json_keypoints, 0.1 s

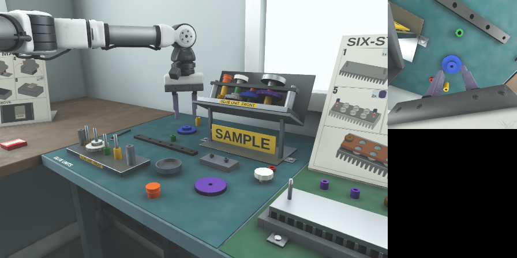R 857 -5 57, 0 0 -100, -49 87 0, 41. Base. Camera 165 -443 269, 82 49 -30, 50 -87 -4
{"arm": {"points": [856.7, -5.1, 176.6, 871.9, -31.2, 56.5, 841.8, 22.0, 56.7]}, "base": [0.0, 0.0, 0.000]}

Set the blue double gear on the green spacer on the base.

{"arm": {"points": [857.0, -6.2, 162.3, 872.1, -32.3, 42.2, 842.1, 20.9, 42.5]}, "base": [0.0, -0.1, 0.000]}
